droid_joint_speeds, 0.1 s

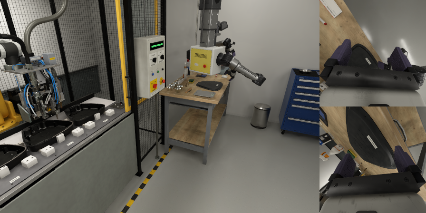R joints 42 50 -60 138 -117 67 89, 348 -98 196, 13 59 -80, -17 -78 -60, 94. L joints 94 19 -73 110 -109 95 69, 498 -17 430, 47 -17 -87, -33 -94 0, 94. Torso joints 441. Base. Camera -1774 -1258 837, 60 68 -41, 75 -66 -1

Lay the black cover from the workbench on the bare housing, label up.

[-0.17, -0.45, -0.19, -0.02, -0.59, 0.17, 0.34, 0.43, 0.00, -0.03, 0.00, -0.02, -0.01, -0.01, 0.01, 0.00, 0.000, 0.000, 0.000, 0.00]
